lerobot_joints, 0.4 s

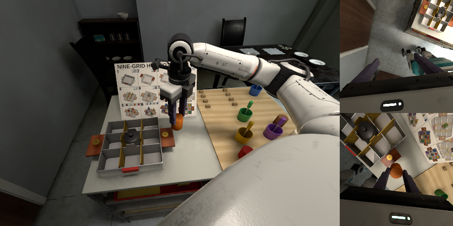R joints 71 57 -63 111 -96 105 35, 425 -280 182, -1 -1 -100, 27 -96 1, 47. L joints -1 130 40 100 -40 111 -145, 302 322 497, 0 0 -100, 0 -100 0, 128. Torso joints 399. Base. Head -34 45. Camera 137 -46 571, 59 -40 -70, -57 -82 0
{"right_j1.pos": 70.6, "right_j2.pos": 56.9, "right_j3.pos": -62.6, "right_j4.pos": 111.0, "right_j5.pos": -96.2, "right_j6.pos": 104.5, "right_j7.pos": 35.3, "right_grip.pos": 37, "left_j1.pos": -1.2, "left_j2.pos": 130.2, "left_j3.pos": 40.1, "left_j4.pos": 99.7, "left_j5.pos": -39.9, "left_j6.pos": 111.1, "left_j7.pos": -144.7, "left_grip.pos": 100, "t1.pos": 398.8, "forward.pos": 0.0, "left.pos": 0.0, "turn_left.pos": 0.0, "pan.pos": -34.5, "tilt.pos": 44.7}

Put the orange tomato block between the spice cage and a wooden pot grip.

{"right_j1.pos": 75.3, "right_j2.pos": 42.5, "right_j3.pos": -69.6, "right_j4.pos": 101.9, "right_j5.pos": -98.6, "right_j6.pos": 102.3, "right_j7.pos": 39.3, "right_grip.pos": 26, "left_j1.pos": -1.3, "left_j2.pos": 130.3, "left_j3.pos": 40.2, "left_j4.pos": 99.5, "left_j5.pos": -39.8, "left_j6.pos": 111.2, "left_j7.pos": -144.7, "left_grip.pos": 100, "t1.pos": 398.1, "forward.pos": 0.0, "left.pos": 0.0, "turn_left.pos": 0.0, "pan.pos": -34.4, "tilt.pos": 44.7}
